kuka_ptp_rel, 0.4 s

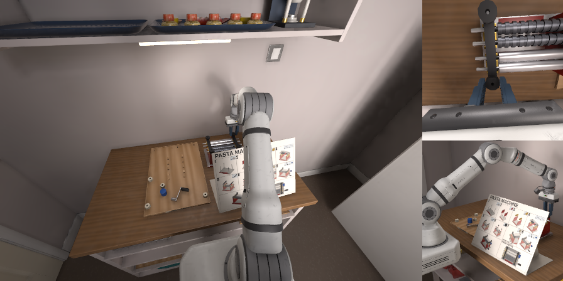R joints 12 50 69 0 61 166, 715 -142 999, 0 0 -100, -4 100 0, 26. Torso joints 569. Base. Camera 6 134 1608, 73 -14 -67, -18 -98 0

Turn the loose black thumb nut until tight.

PTP_REL {A1 0.06, A2 -0.20, A3 0.44, A4 -0.04, A5 -0.42, A6 -43.36}
GRIP(41.3)
